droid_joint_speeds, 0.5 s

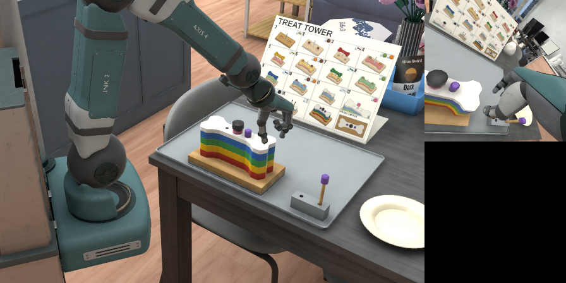R joints -10 3 131 10 0, 498 93 162, -1 0 -100, 99 17 -1, 22, tips 15 21 124, 15 73 126, 7 44 74. Torso joints 518. Base. Camera -29 -864 834, 30 79 -54, 94 -35 2

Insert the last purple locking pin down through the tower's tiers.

[0.43, 0.20, -0.23, 0.03, 0.00, 0.77, 0.000, 0.000, 0.000, 0.000, 0.000, 0.000, 0.000, 0.000, 0.000, 0.000, 0.000, 0.000, 0.000]
